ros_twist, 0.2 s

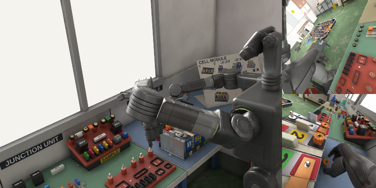R 500 21 877, -26 3 -97, 16 99 -1, 23, tips 15 20 124, 15 73 126, 7 44 74, -10 40 66, -21 39 59. L 328 331 1055, 0 0 -100, 83 -56 0, 20, tips 15 -22 124, 15 -71 126, 7 -43 74, -10 -40 66, -22 -39 59. Base. Camera -412 1020 1724, 68 -61 -41, -69 -72 -8

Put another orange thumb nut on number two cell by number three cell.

right_twist: {linear: {x: -0.001, y: -0.002, z: -0.026}, angular: {x: 0.02, y: 0.01, z: 0.00}}
right_gripper: {position: 0.024}
right_thumb: {thumb_x: 0.000, thumb_y: 0.000, thumb_z: 0.000}
right_index: {index_x: 0.000, index_y: 0.000, index_z: 0.000}
right_middle: {middle_x: 0.000, middle_y: 0.000, middle_z: 0.000}
right_ring: {ring_x: 0.000, ring_y: 0.000, ring_z: 0.000}
right_little: {little_x: 0.000, little_y: 0.000, little_z: 0.000}
left_twist: {linear: {x: 0.000, y: 0.000, z: 0.000}, angular: {x: 0.00, y: 0.00, z: 0.00}}
left_gripper: {position: 0.020}
left_thumb: {thumb_x: 0.000, thumb_y: 0.000, thumb_z: 0.000}
left_index: {index_x: 0.000, index_y: 0.000, index_z: 0.000}
left_middle: {middle_x: 0.000, middle_y: 0.000, middle_z: 0.000}
left_ring: {ring_x: 0.000, ring_y: 0.000, ring_z: 0.000}
left_little: {little_x: 0.000, little_y: 0.000, little_z: 0.000}
cmd_vel: {linear: {x: 0.000, y: 0.000}, angular: {z: 0.00}}
